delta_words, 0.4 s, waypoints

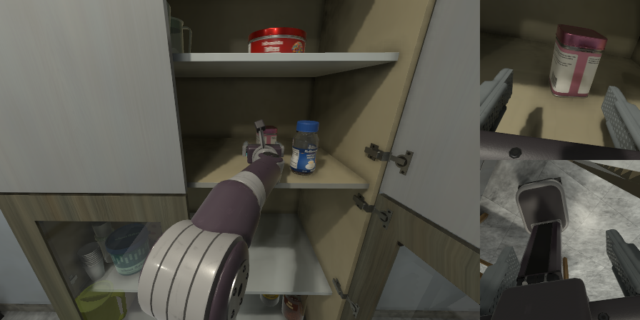R 389 558 21, 0 100 0, 70 0 -72, 94. L 74 176 610, 4 4 100, 100 0 -4, 94. Camera 781, 0 35 94, 100 0 0

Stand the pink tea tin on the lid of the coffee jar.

R away 1 L right 35 down 29 away 135 cw 2
